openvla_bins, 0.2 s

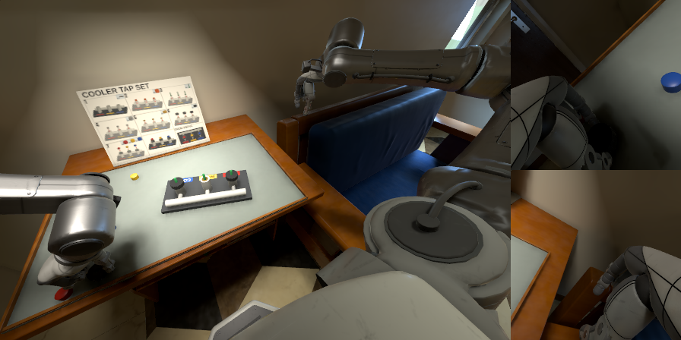R 168 -226 622, 0 71 70, -24 -68 69, 29, tips 14 20 134, 17 82 135, 7 47 80, -11 43 71. L -395 249 421, -1 71 70, 97 -17 18, 23, tips 14 -22 134, 16 -76 136, 7 -47 70, -11 -45 62. Base. Camera 503, 0 -71 -70

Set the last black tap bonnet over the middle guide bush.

128 128 128 128 128 128 70 128 128 128 128 128 128 128 128 128 128 128 128 140 109 128 128 143 143 19 128 128 128 128 128 128 128 128 128 128 128 128 128 128 128
